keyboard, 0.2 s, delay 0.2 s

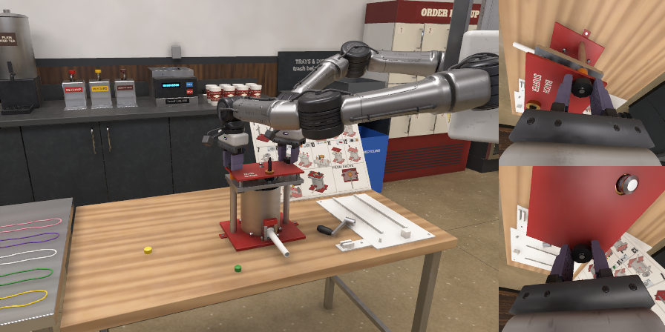R 131 380 1189, 0 100 0, -85 0 53, 32. L -47 382 1123, 0 100 0, -57 0 82, 32. Base. Camera 631, 0 33 95, 100 -1 0

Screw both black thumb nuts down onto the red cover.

R> z15 L> z15
